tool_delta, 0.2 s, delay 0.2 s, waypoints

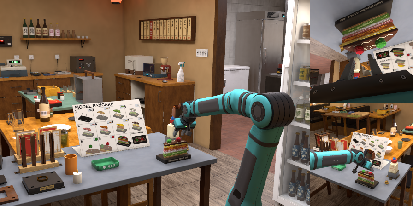R 131 508 1764, -25 74 62, -92 0 -38, 37. Base. Camera 645, 0 19 98, 100 -1 0

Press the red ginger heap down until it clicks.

R507499510499501500463 B500500500
